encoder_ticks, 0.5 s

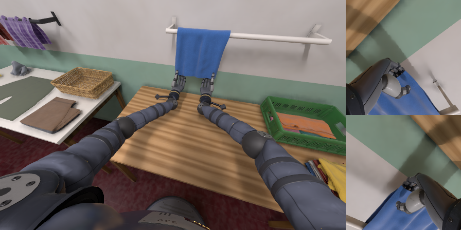R joints 65 1 -86 39 -55 -52 -53, 809 -60 255, 62 -2 79, 79 -2 -62, 38, tips 15 20 124, 21 73 125, 4 74 125, -13 72 121, -28 77 110. L joints 56 13 -66 47 -78 -39 -47, 815 157 244, 61 -2 79, -79 2 61, 31, tips 15 -23 124, 21 -69 125, 4 -69 125, -12 -69 122, -28 -71 109. Torso joints 687. Base. Head 14 48. Camera 127 19 616, 65 16 -74, 24 -97 0
2784,2060,1064,2487,1425,1452,1449,38,15,20,124,21,73,125,4,74,125,-13,72,121,-28,77,110,2683,2198,1302,2578,1162,1600,1509,31,15,-23,124,21,-69,125,4,-69,125,-12,-69,122,-28,-71,109,687,0,0,2048,2206,2595

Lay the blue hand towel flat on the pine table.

2782,2064,1065,2496,1426,1449,1445,22,15,28,124,21,63,125,4,65,125,-13,65,121,-28,68,110,2683,2198,1302,2578,1162,1600,1509,18,15,-28,124,21,-61,125,4,-61,125,-12,-62,122,-28,-64,109,687,0,0,2048,2205,2595
